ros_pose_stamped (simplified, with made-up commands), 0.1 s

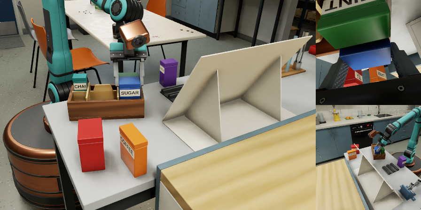R 615 -381 959, 24 -47 -85, 89 46 0, 65. Base. Camera 951 -1110 1334, -27 83 -49, 94 33 3
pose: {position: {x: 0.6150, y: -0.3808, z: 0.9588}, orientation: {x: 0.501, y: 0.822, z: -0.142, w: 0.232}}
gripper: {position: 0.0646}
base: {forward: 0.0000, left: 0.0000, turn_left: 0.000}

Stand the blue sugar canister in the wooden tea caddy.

pose: {position: {x: 0.6150, y: -0.3805, z: 0.9531}, orientation: {x: 0.501, y: 0.822, z: -0.142, w: 0.232}}
gripper: {position: 0.0545}
